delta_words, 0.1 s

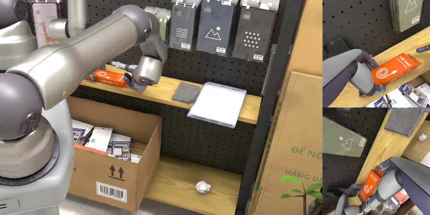R -87 749 1248, -73 22 65, 55 76 36, 71, tips 17 -12 136, 28 114 138, 5 37 99, -11 31 88. L -195 803 1331, 20 98 -8, -34 -1 -94, 54, tips 17 -15 137, 26 -86 138, 5 -86 138, -15 -85 134. Camera 825, 4 58 81, 100 -6 0

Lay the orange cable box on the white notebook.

R right 4 up 3 near 10 open 1t500500500i500500500m500501500r500500501 L right 0 close 15t501483498i499511499m500505499r500502499
